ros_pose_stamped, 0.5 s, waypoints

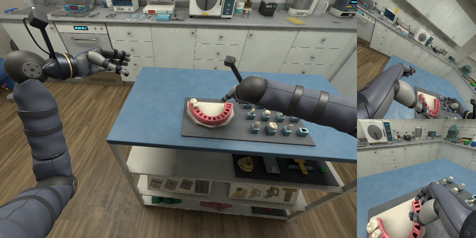R 653 -136 122, 40 40 -82, 71 -71 0, 19, tips 15 23 124, 15 71 125, 6 43 74, -10 40 66, -21 39 60. L 567 211 290, 26 -90 -35, -96 -29 5, 96, tips 15 12 123, 21 -106 124, 4 -106 125, -13 -107 122, -28 -104 102. Camera 130 8 523, 69 7 -72, 10 -100 0
right_pose: {position: {x: 0.6527, y: -0.1364, z: 0.1217}, orientation: {x: -0.883, y: -0.365, z: -0.275, w: 0.112}}
right_gripper: {position: 0.0190}
right_thumb: {thumb_x: 0.0153, thumb_y: 0.0230, thumb_z: 0.1243}
right_index: {index_x: 0.0148, index_y: 0.0708, index_z: 0.1255}
right_middle: {middle_x: 0.0064, middle_y: 0.0433, middle_z: 0.0738}
right_ring: {ring_x: -0.0099, ring_y: 0.0404, ring_z: 0.0660}
right_little: {little_x: -0.0215, little_y: 0.0387, little_z: 0.0598}
left_pose: {position: {x: 0.5666, y: 0.2106, z: 0.2898}, orientation: {x: 0.668, y: -0.477, z: 0.447, w: 0.357}}
left_gripper: {position: 0.0960}
left_thumb: {thumb_x: 0.0150, thumb_y: 0.0120, thumb_z: 0.1231}
left_index: {index_x: 0.0211, index_y: -0.1056, index_z: 0.1242}
left_middle: {middle_x: 0.0040, middle_y: -0.1062, middle_z: 0.1253}
left_ring: {ring_x: -0.0126, ring_y: -0.1069, ring_z: 0.1215}
left_little: {little_x: -0.0282, little_y: -0.1044, little_z: 0.1022}

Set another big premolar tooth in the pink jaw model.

right_pose: {position: {x: 0.6569, y: -0.3077, z: 0.1225}, orientation: {x: -0.771, y: -0.605, z: -0.158, w: 0.124}}
right_gripper: {position: 0.0194}
right_thumb: {thumb_x: 0.0151, thumb_y: 0.0230, thumb_z: 0.1243}
right_index: {index_x: 0.0151, index_y: 0.0702, index_z: 0.1254}
right_middle: {middle_x: 0.0064, middle_y: 0.0434, middle_z: 0.0740}
right_ring: {ring_x: -0.0100, ring_y: 0.0406, ring_z: 0.0652}
right_little: {little_x: -0.0210, little_y: 0.0391, little_z: 0.0594}
left_pose: {position: {x: 0.5665, y: 0.2105, z: 0.2897}, orientation: {x: 0.668, y: -0.476, z: 0.447, w: 0.357}}
